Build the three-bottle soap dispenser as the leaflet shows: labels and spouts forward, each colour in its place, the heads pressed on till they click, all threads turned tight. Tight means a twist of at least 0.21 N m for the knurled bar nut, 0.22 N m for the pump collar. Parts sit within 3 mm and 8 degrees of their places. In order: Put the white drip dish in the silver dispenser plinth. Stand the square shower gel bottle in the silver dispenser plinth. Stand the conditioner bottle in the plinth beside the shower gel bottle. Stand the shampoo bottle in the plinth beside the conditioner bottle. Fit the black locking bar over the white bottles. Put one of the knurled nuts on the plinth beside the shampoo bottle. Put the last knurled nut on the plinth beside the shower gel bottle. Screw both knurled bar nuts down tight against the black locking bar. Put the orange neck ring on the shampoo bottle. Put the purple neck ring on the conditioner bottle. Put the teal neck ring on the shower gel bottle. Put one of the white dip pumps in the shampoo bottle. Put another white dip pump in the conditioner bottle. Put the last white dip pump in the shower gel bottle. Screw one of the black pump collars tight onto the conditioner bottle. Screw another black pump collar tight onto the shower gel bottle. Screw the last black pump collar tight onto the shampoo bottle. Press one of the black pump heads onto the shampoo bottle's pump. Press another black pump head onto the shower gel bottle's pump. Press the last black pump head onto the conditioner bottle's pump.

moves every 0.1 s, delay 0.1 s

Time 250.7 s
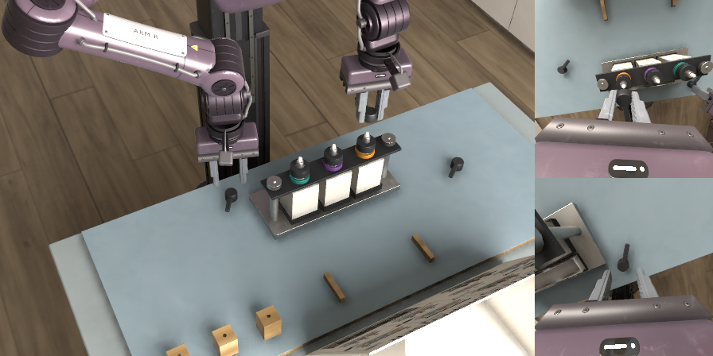C548 R481751480500600500401500487041e417646468 L545715485500600500402500480023e593619536

hold
L501510502500501500500
L502520502
L501520501500501500500
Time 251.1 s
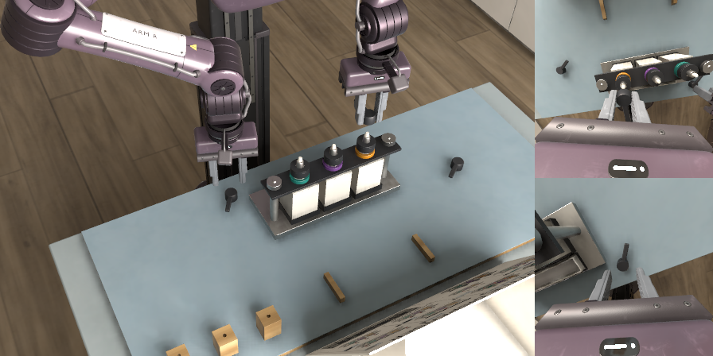C548 R481751480500600500401500487041e417646468 L545720485500600500402500481023e593621535

L500515501
L500512502
L500510502
L500511502
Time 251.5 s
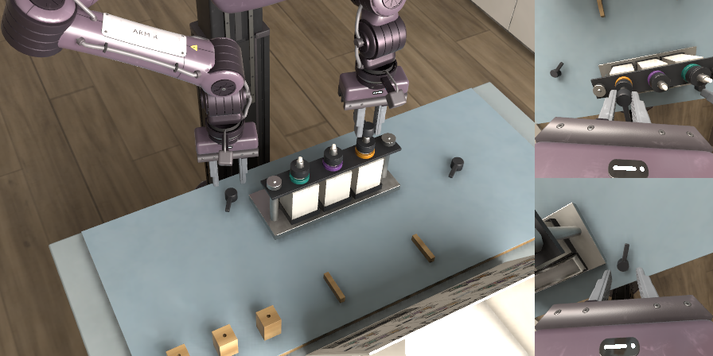C548 R481751480500600500401500487041e417646468 L545725485500600500402500482023e593624533

L501512502
L501507502500500500500
L500500502
L500499502
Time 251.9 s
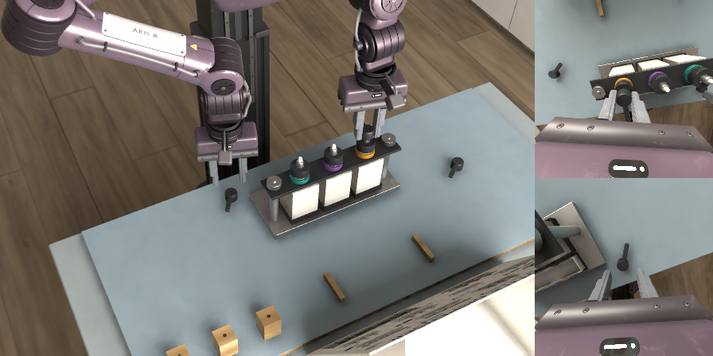C548 R481751480500600500401500487041e417646468 L545726485501600500402500482023e593625533

hold
hold
R501510503
R502521503
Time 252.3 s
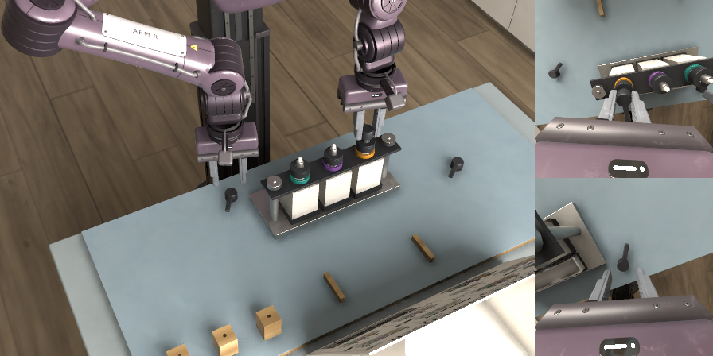C548 R481753480500600500401500487041e418647468 L545726485501600500402501482023e593625533

R501523503e507516496
R500519502e502518499 Le499502499
R500514501e500514500
R500511501
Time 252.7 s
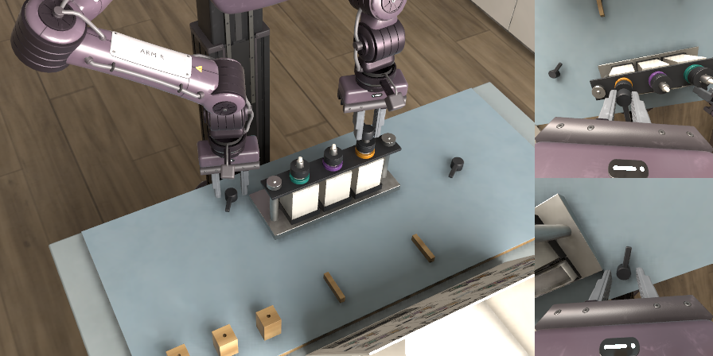C548 R481762480500600500401500487041e419654467 L545726485501600500402500482023e593625533

hold
hold
R501499501
R501500501500500500471 L501499501500500500512
hold
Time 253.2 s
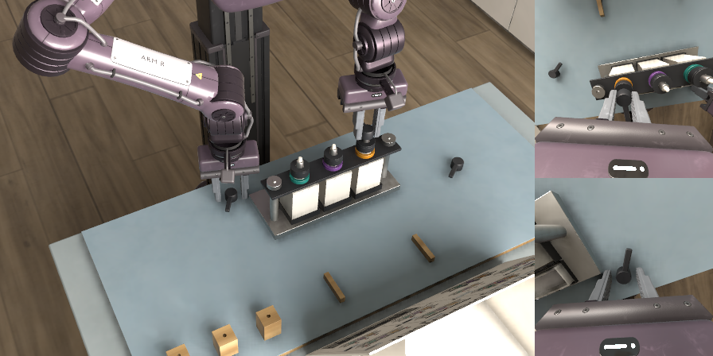C548 R481763480500600500401500487041e419655467 L545726485501600500402500482023e593625532

hold
hold
hold
hold
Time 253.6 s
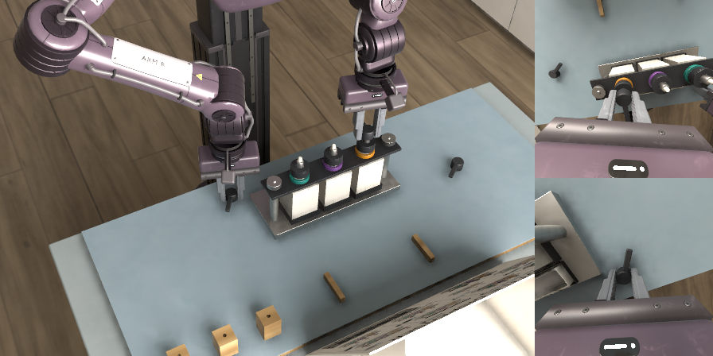C548 R481763480500600500401500487024e420655467 L545726485501600500402501482035e593625532

hold
R500499501
hold
hold
L500500502
hold
hold
L501500502
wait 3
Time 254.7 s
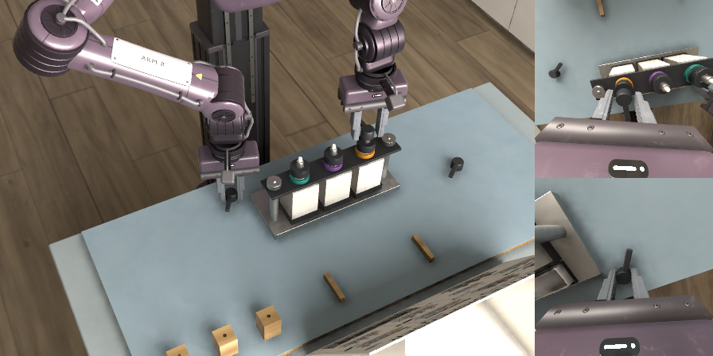C548 R481763480500600500401500487024e419655467 L545726485501600500402501482035e593625533

R502486501499513500500 L501481502500502500500
R504473500499526500500 L504464503500504500500
R507469500500532500500 L515465507500506500500e507480520
R511471499501534500500e506490498 L528478511500507500503e513486524
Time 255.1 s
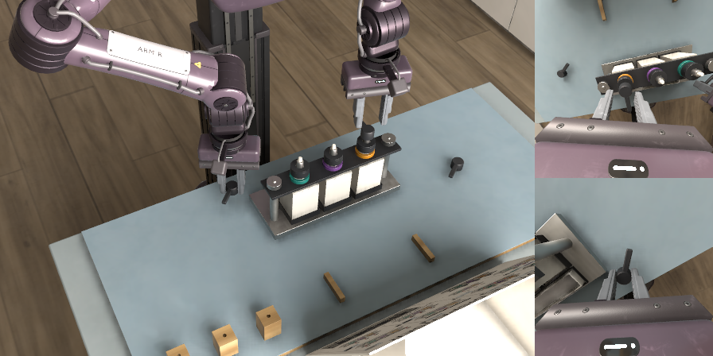C548 R483754480501600499402501519024e418652468 L548715486501600499401501487035e595619538

R514471497500536501500 L537499512500508500500e518498522
R516472496500536501500 L540519512500508500504e520508517
R516474496500536500500 L540528512501508500500e519513514
R516475496500536500500e513483497 L538528511500508500500e517513513
